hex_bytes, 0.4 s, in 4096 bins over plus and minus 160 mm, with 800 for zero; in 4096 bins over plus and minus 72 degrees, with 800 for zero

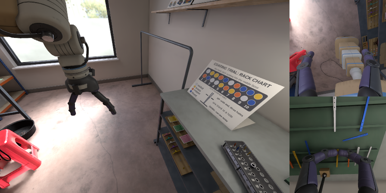R 722 498 75, 0 100 0, -21 0 98, 0, tips 0 -9 129, 0 8 130. L -192 278 282, 0 100 0, 100 0 3, 126, tips 0 75 146, 0 -74 147. Base. Head -2 36. Camera 1336, 0 59 81, 100 0 0

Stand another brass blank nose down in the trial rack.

8E9884697794847867FFF800800800800800800800800800800800800000800800800800800800800800800800800
